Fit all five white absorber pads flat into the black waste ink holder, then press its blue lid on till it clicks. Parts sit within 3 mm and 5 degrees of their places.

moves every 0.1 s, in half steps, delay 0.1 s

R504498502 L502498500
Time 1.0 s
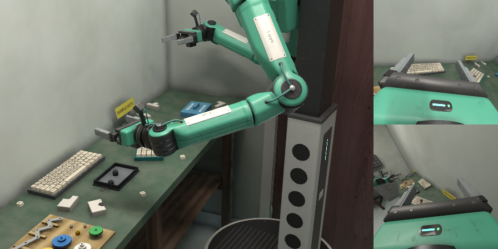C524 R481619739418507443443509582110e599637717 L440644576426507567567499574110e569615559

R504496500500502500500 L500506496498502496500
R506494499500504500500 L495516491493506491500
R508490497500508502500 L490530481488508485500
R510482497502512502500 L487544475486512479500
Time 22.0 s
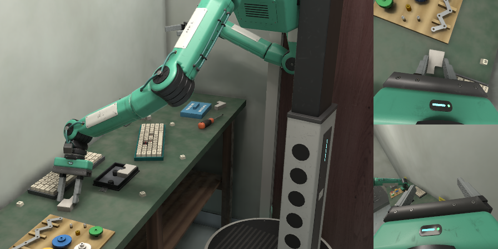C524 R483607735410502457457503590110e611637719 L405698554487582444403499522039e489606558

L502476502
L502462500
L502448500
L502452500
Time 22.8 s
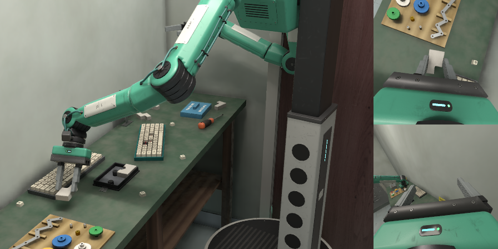C524 R483607735410502457457503590110e611637720 L405688554487582444403499522039e489601552

hold
L504486504500510500500
L507474509500520500500
L514470517500528500500e518478466
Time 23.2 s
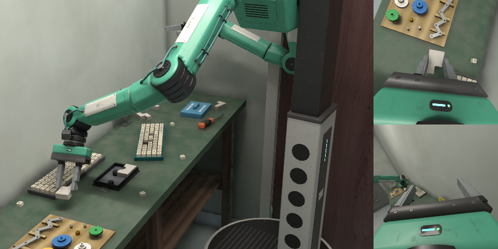C524 R483607735410502457457503590110e611637720 L405686555484582445404500527039e490600551

L521472526500532500500
L526478533500534500500
L528484537500536500500
L528488537500536500500
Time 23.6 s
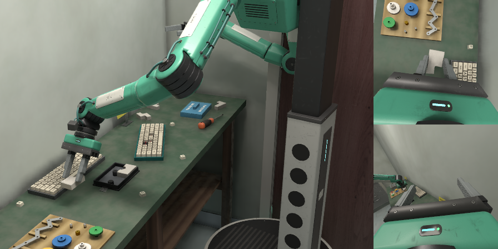C524 R483607735410502457457503590110e611637720 L409681561471582450413500550039e494594542

L528492537500536498500
L530496537500534498500
L531496539500534500500
L531498541502536500500
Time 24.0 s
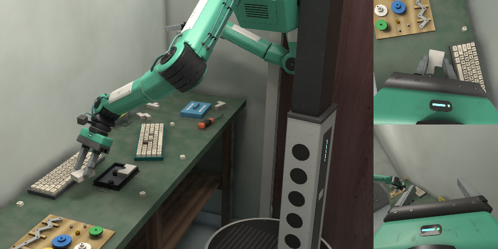C524 R483607735410502457457503590110e611637720 L415680569459582459430501571039e496588536

L531498539502536500500
L532496539500536500500
L533498541500536500500
L533498541500534500500
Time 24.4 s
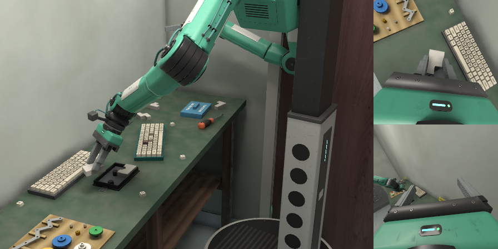C524 R483607735410502457457503590110e611637720 L422680578450582472453501588039e497582533

L532498539500534500500
L532498539500536500500
L531498541500536500500
L533498541500536498500e501488494
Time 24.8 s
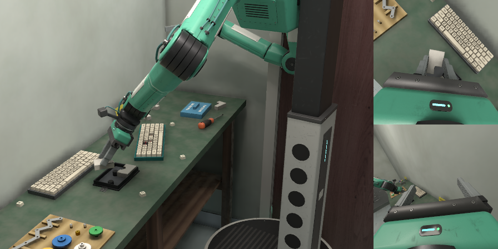C524 R483607735410502457457503590110e611637720 L429680586444582486478501598039e497578530

L532496539500536498500
L534498538500536500500
L535500540500534500500
L535502540502534500500
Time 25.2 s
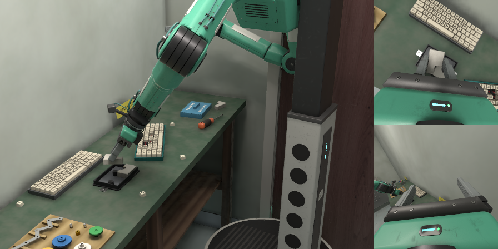C524 R483607735410502457457503590110e611637720 L435680595443582502505502600039e497575529

L532504539502536500500
L532508537500536500500
L530512535500532500500
L521514524500522500500
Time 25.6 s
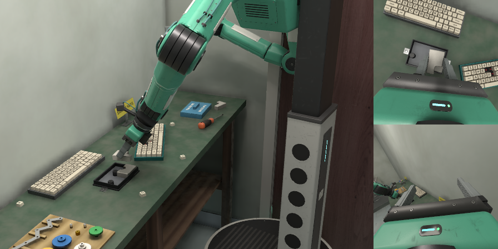C524 R483607735410502457457503590110e611637720 L442682603446582517531501595039e496574529

L511514511500512500500
L506508503500506500500
hold
L502498500
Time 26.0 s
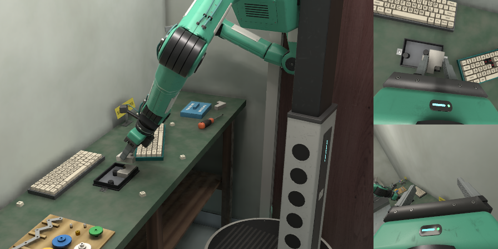C524 R483607735410502457457503590110e611637720 L444685606447582521540502592039e496576530

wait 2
L496500502
L491502505
L483506508502498500500
L477510511
